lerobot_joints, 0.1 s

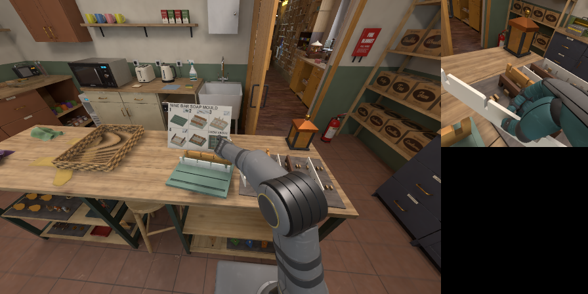R joints -28 21 -3 95 -50 50 134, 569 128 142, 44 21 -87, 35 -93 -4, 1, tips 14 34 103, 19 48 101, 4 47 100. Torso joints 523. Base. Head 5 39. Camera 25 166 646, 78 6 -63, 8 -100 0
{"j1.pos": -28.2, "j2.pos": 21.5, "j3.pos": -2.9, "j4.pos": 95.5, "j5.pos": -49.6, "j6.pos": 50.4, "j7.pos": 134.2, "grip.pos": 1, "thumb_x.pos": 13.9, "thumb_y.pos": 33.6, "thumb_z.pos": 102.8, "index_x.pos": 18.9, "index_y.pos": 47.5, "index_z.pos": 101.2, "middle_x.pos": 3.7, "middle_y.pos": 47.3, "middle_z.pos": 100.2, "t1.pos": 522.9, "forward.pos": 0.0, "left.pos": 0.0, "turn_left.pos": 0.0, "pan.pos": 4.6, "tilt.pos": 39.0}

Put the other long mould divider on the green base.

{"j1.pos": -27.8, "j2.pos": 17.4, "j3.pos": -0.5, "j4.pos": 100.6, "j5.pos": -49.2, "j6.pos": 42.9, "j7.pos": 127.6, "grip.pos": 0, "thumb_x.pos": 14.0, "thumb_y.pos": 39.8, "thumb_z.pos": 100.7, "index_x.pos": 18.3, "index_y.pos": 45.2, "index_z.pos": 100.4, "middle_x.pos": 4.2, "middle_y.pos": 45.7, "middle_z.pos": 99.4, "t1.pos": 522.9, "forward.pos": 0.0, "left.pos": 0.0, "turn_left.pos": 0.0, "pan.pos": 4.4, "tilt.pos": 39.0}
